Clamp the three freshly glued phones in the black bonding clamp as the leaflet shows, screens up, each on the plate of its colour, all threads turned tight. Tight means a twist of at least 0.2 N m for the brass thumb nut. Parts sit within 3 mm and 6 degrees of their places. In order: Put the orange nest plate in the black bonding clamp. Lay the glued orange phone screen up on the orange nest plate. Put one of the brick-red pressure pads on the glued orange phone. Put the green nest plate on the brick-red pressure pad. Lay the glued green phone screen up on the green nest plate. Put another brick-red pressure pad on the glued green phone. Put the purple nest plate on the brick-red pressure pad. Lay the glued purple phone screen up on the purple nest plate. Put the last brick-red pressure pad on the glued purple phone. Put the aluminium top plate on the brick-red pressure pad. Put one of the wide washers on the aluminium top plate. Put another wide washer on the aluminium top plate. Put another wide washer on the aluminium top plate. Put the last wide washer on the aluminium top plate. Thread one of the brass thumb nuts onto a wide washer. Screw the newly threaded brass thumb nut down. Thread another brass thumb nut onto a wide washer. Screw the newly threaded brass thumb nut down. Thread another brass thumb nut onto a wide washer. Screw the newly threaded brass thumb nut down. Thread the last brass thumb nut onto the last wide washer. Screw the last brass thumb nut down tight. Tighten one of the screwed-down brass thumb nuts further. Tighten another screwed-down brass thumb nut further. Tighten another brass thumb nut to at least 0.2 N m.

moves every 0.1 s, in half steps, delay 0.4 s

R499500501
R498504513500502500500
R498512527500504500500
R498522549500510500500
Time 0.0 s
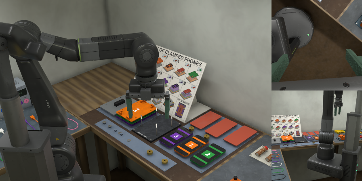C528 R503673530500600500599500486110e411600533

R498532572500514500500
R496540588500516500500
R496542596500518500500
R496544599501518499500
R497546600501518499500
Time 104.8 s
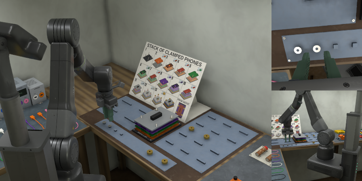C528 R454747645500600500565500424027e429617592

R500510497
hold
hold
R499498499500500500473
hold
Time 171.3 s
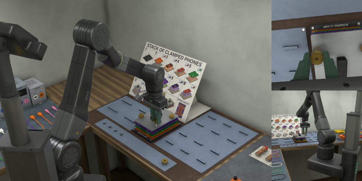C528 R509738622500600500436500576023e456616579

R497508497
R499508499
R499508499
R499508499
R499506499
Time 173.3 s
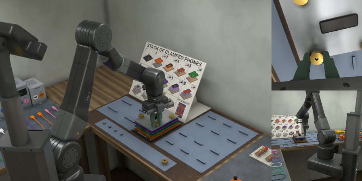C528 R509742621500600500590500544023e457618581

R499498501500620500500
R500498500501620499500
R500498500501622499500
R500498500500622500500
R500498500500620500500
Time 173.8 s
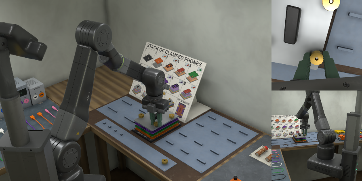C528 R509742621500600500579500438023e457618581

R500498500500620500500
R499498499500622500500
R499498499500622500500
R499498499500622500500
R499498499500620500500
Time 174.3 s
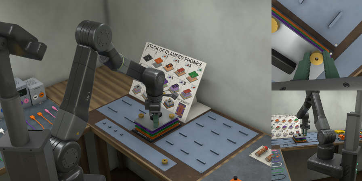C528 R509742621500600500479500402023e457618581

R499498499500620500500
R499498499500622500500
R499498499500614500510
R499498499500572500500
hold
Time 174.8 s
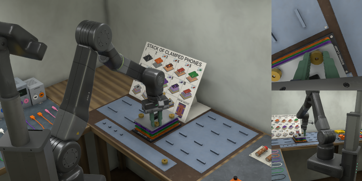C528 R509742622500600500403500476023e457618581

hold
hold
R497498497500500500500
hold
hold
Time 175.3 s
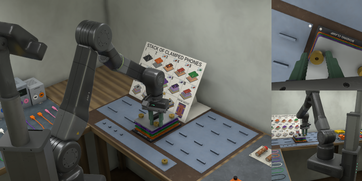C528 R509742622500600500409500541033e457618581

hold
R497498500500450500500
R497498500500400500500
R499498499500380500500
R499498499500380500500
R499498499500380500500
R499500499500378500500
R499500499500378500500
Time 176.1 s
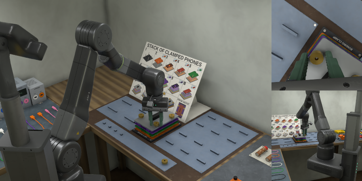C528 R509742622500600500400500506033e457618581

R499498499500380500500
R497498497500380500500
R497498497500378500500
R499498499500378500500
R497498500500380500500
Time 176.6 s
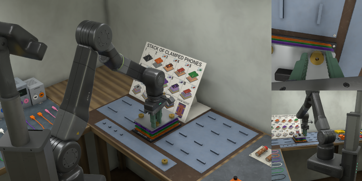C528 R509742622500600500461500408033e457618582

R497498500500380500500
R499498499500380500500
R499498499500378500500
R497498497500378500500
R497498497500380500500
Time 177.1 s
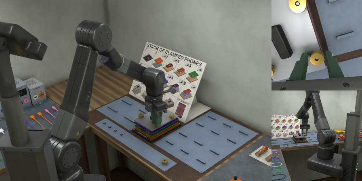C528 R509742622500600500566500425033e457618582

R499498499500380500500
R499498499500378500500
R499498499500378500500
R499498499501380499500
R499500499501380499500
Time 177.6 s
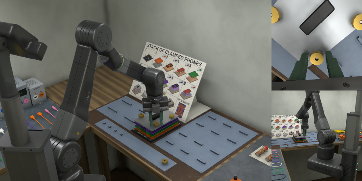C528 R509742621500600500599500516033e457618581

R497498497500380500500
R497498497500378500500
R497498500500378500500
R497498500500388500483
R499498499500430500500
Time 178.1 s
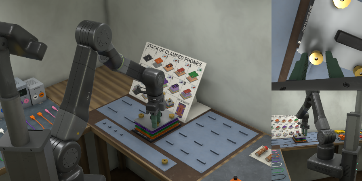C528 R509742622500600500529500596033e457618581

R499498499500474500500
hold
hold
hold
hold
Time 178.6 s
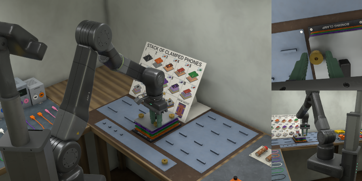C528 R509742622500600500436500577033e457618581

hold
R497500497500550500500
R497500497500600500500
R496500499500618500500
R496500499500620500500
R497500500500622500500
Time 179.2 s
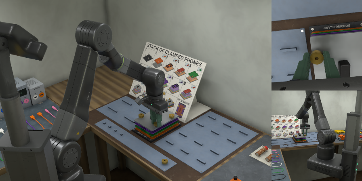C528 R509742622500600500439500579025e457618581

R497500500500622500500
R497500500500620500500
R497500500500620500500
R497500500500622500500
R497500500500622500500
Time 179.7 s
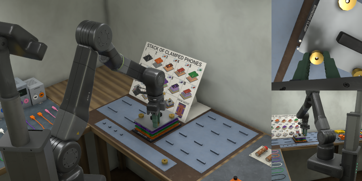C528 R509742621500600500553500585025e457618581

R497500500500620500500
R499500501500620500500
R499500501500622500500
R499500501500622500500
R499500501500620500500
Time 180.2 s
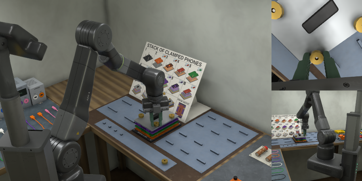C528 R509742621500600500600500490025e457618581

R500500500500620500500
R500500500500622500500
R500500500500622500500
R500500500500620500500
R500500500500620500500
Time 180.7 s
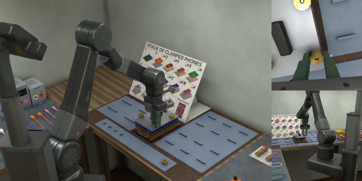C528 R509742621500600500545500411025e457618581

R499500499500622500500
R499500499500622500500
R499500499500622500500
R499500499500620500500
R499500499500620500500
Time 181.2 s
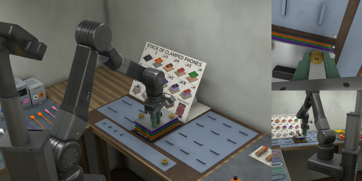C528 R509742622500600500439500421025e457618581

R499500499500614500510
R499500499500572500508
R499500499500526500500
hold
hold
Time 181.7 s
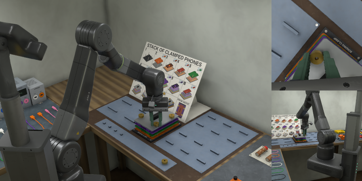C528 R509742622500600500402500520025e457618581

hold
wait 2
R497498497500450500500
R497498497500400500500
R499498499500382500500
R499498499500380500500
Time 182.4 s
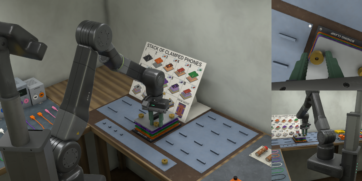C528 R509742622500600500409500541033e457618582

R499498499500378500500
R497498497500378500500
R497498500500380500500
R497498500500380500500
R499498499500378500500
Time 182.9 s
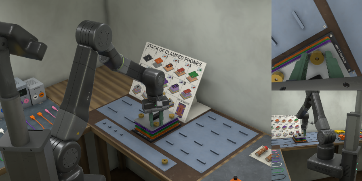C528 R509742622500600500407500463033e457618582

R497498497500378500500
R497498497500380500500
R499498499500380500500
R499498499500380500500
R499498499500378500500
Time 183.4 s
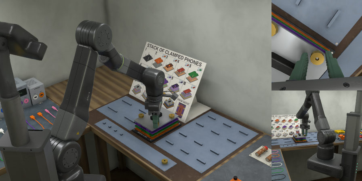C528 R509742622500600500494500400033e457618582

R499498499500378500500
R499498499500380500500
R499500499500380500500
R497500500500378500500
R496498499501378499500
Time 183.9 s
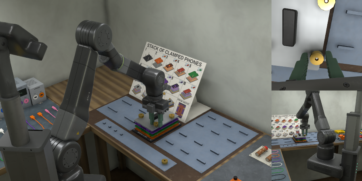C528 R509742622500600500592500461033e457618582

R497498497501380499500
R499498499500380500500
R499498499500378500500
R499498499500378500500
R497498497500380500500
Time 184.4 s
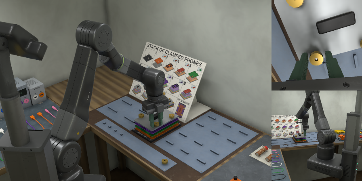C528 R509742622500600500582500557033e457618582

R499498499500380500500
R499498499501388499483
R499498499501428499500
hold
R499498499500496500500
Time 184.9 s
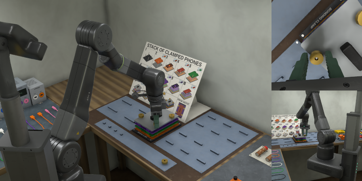C528 R509742622500600500484500599033e457618582

hold
hold
hold
R499498499500500500491
hold
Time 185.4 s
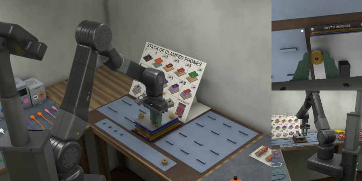C528 R509742622500600500435500576024e457618581

hold
R499498499500550500500
R499500499500600500500
R497500500500620500500
R497498500500620500500
R497498500500620500500
R497498500500622500500
R497500500500622500500
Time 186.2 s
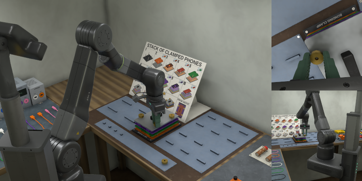C528 R509742621500600500477500597024e457618581

R497500500500620500500
R497500500500620500500
R497500500500622500500
R497500500500622500500
R497498500500620500500
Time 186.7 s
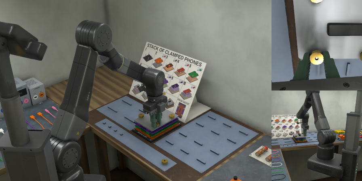C528 R509742621500600500578500563024e457618581

R499498501500620500500
R499500501500622500500
R499500501501622499500
R500500500501622499500
R500500500500620500500
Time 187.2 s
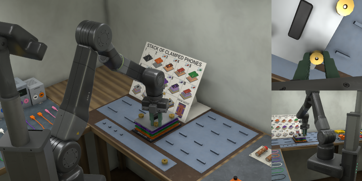C528 R509742621500600500591500458024e457618581

R500498500500620500500
R500498500501622499500
R499498499501622499500
R499500499500620500500
R499500499500620500500
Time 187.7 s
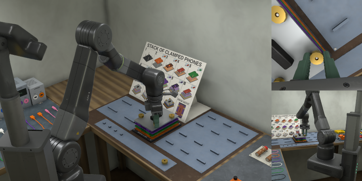C528 R509742621500600500502500400024e457618582

R499500499500622500500
R499500499500622500500
R499500499500622500500
R499498499500612500510
R499498499500572500509
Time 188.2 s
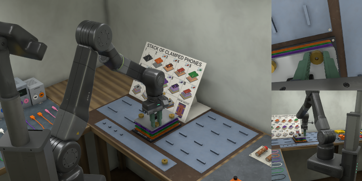C528 R509742622500600500411500455024e457618582

hold
hold
hold
hold
hold
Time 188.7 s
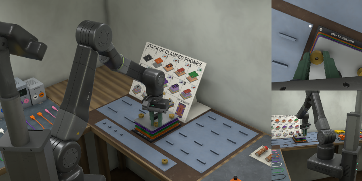C528 R509742622500600500409500541034e457618582

hold
R499482496500464500500
R499468490500426500503
R500464472501410499500
R503472449501408499500
R507482424500410500500
R510494407500410500500
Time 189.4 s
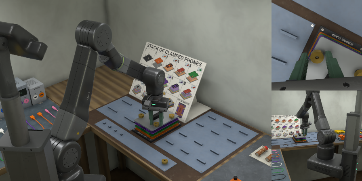C528 R509739621500600500401500515033e456617580

R511498400500408500500
R510498398499408499500
R510498398499410499500
R510500401499410499500
R508506411500408500500
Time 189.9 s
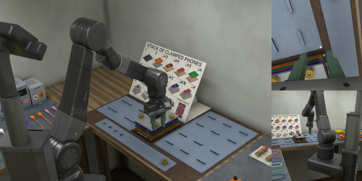C528 R512736601500600501423500436036e455611568

R507514427500408500500
R505532453499408499500
R502548476497408500500
R500546492499410499500
R499534499499416499500
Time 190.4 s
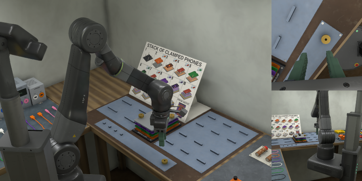C528 R515736578500600501488501401036e456609559

R497516500499446499500
hold
hold
R497498500500500500500
hold
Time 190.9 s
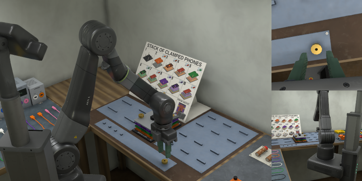C528 R515747573500600500563500422036e463612560

hold
R500514500
R499528501
R497536500
R497536500
R497532500
R497522500
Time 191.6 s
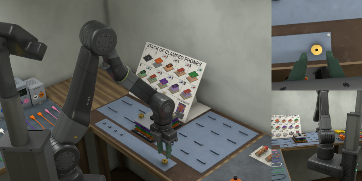C528 R515748573500600500565500424036e464613561

R499510499
R499502499
hold
R497500500500500500480
hold
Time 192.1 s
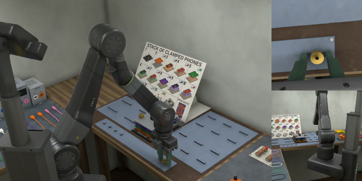C528 R515757574500600500565500424036e471617565

hold
R499498499
hold
hold
hold
R497478500500466500500
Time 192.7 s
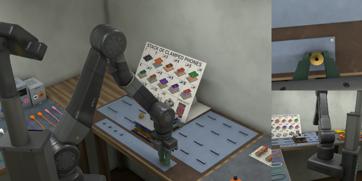C528 R515757573500600500565500424025e471618565

R497456500500434500500
R497432500501422499500
R499418501500420500500
R498420513500420500500
R497436531500420500500
R495464561500420500500
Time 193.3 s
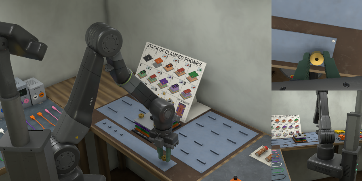C528 R515749574500600500589500454025e465613562

R495486586500420500500
R493498602500420500500
R492498609500422500500
R491500612501422499500
R491500612503420500500
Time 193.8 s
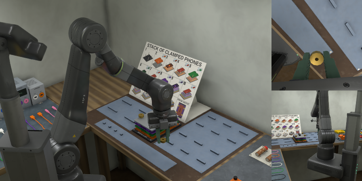C528 R515735583500600500598500520025e456609559

R492498609501420501500
R492498609500422500500
R492498609501422499500
R492498609501420499500
R493498607501420501500
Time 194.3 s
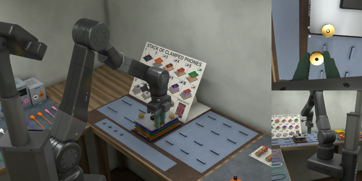C528 R513735612500600500559500581025e456613573

R492500606501420501500
R493500593501422499500
R493500576501422499500
R497508548503420500500
R497516523501426501500
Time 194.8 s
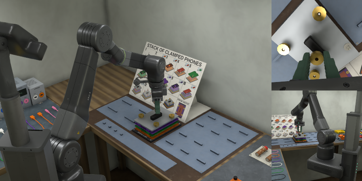C528 R511735645500600499481501598025e457624591

R497512506500454500500
hold
hold
hold
hold
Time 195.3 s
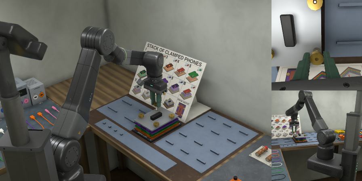C528 R510738657500600500426500568025e458630599

hold
R499500499
R499504499
R499506499
R497508497
R497508497
R499508499
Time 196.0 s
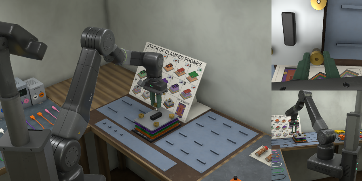C528 R510739657500600500426500567025e458630599

R499508499
R499508499
hold
hold
R499500499500548500500
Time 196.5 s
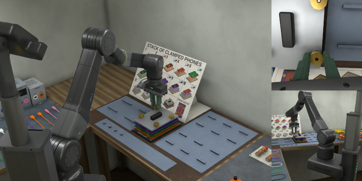C528 R510741657500600500426500567025e458631600

R499500499500598500500
R499500499501620499500
R499500499501620499500
R499500499500620500500
R499500499500622500500
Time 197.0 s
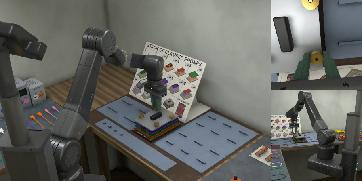C528 R510742657500600500453500588025e459631600

R499500499500622500500
R499500499500622500500
R499500499500620500500
R499500499500620500500
R499498499500622500500
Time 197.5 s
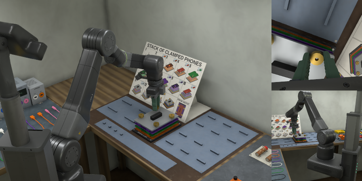C528 R510742657500600500550500587025e459631600

R499498499501622499500
R499498499501620499500
R499498499500620500500
R499498499500622500500
R499498499500622500500
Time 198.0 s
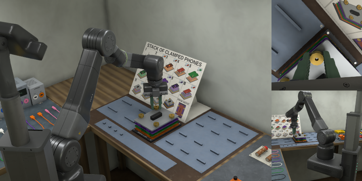C528 R510742657500600500600500493025e459631600

R499498499500620500500
R499498499500620500500
R499498499500622500500
R497498500500622500500
R497498500500620500500
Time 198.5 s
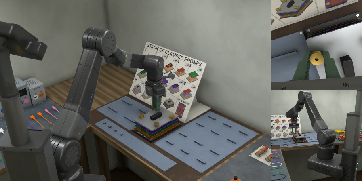C528 R510742657500600500526500404025e459631600

R497498500500620500500
R499498499500622500500
R499498499500622500500
R499496499500622500500
R497498500500612500510
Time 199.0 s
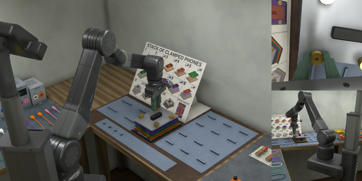C528 R510742657500600500425500434025e459631600

R497496500500572500508
hold
hold
hold
hold
